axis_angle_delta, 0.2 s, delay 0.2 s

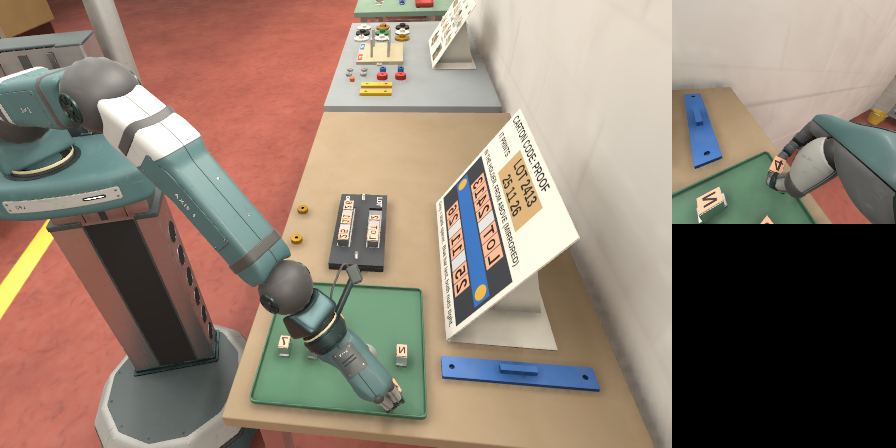R 555 578 56, -12 44 -89, 96 27 0, 10, tips 15 28 124, 15 64 126, 7 44 71. Base. Camera 885 461 671, -77 11 -63, 18 98 -5

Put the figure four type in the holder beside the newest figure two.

position: -1.0 -0.2 2.4; rotation: -0.69 -0.18 0.70 6.0; gripper: 0.0; thumb: 0.0 0.5 -0.1; index: 0.0 -0.4 -0.1; middle: 0.0 0.0 0.0
base: 0.0 0.0 0.0
